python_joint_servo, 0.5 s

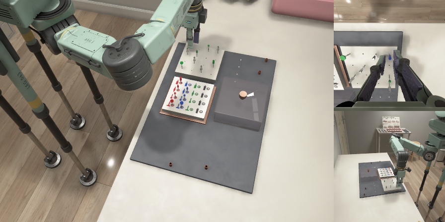R joints 27 107 -83 119 -72 88 -93, 567 236 841, 0 0 -100, -10 100 0, 18. Torso joints 563. Base. Camera 856 -524 1628, -27 48 -83, 92 40 -6
arm.servo_j([0.474, 1.862, -1.451, 2.072, -1.256, 1.531, -1.627])
arm.gripper.move(0.018)
torso.move(0.563)
base.move(0.000, 0.000, 0.000)

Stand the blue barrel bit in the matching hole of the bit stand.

arm.servo_j([0.475, 1.861, -1.451, 2.072, -1.257, 1.531, -1.629])
arm.gripper.move(0.000)
